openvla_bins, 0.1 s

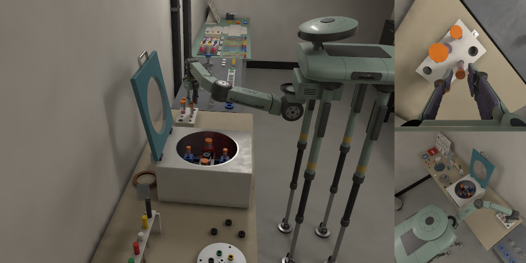R -33 -189 2075, 0 86 51, 79 -31 52, 33. Base. Camera 1036, 0 -86 -52

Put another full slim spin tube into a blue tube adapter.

128 128 128 128 128 128 18 128 128 128
